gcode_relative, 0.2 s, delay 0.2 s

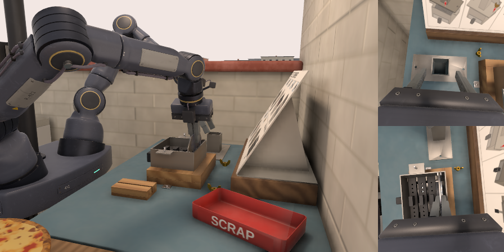R 506 93 956, 0 34 -94, 100 0 0, 3. L 492 352 934, 47 -2 -89, -3 -100 0, 74. Camera 719 -690 1154, -28 94 -20, 96 29 1

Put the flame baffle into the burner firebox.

T1 G91 G1 X0.0 Y0.0 Z0.0 A0.0 B0.0 C0.0 S14.8
